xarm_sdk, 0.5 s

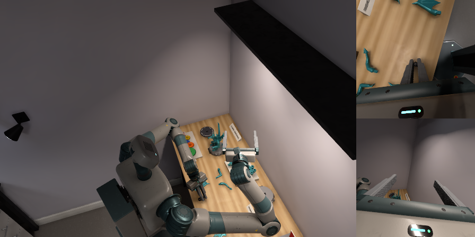R 541 -121 594, 69 71 -10, 72 -69 6, 128. L 362 -14 27, 3 -37 -93, -100 -7 -1, 13. Base. Camera -131 -753 1611, 34 63 -69, 81 -57 -12
right.set_servo_cartesian([540.6, -120.9, 593.9, 145.9, -83.4, 80.0])
right.set_gripper_position(850)
left.set_servo_cartesian([361.7, -13.9, 27.0, -179.6, -22.1, -86.2])
left.set_gripper_position(84)
base.move(0.0, 0.0, 0.0)

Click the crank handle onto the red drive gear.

left.set_servo_cartesian([370.8, -4.0, 81.7, -179.8, -22.0, -81.9])
left.set_gripper_position(1)
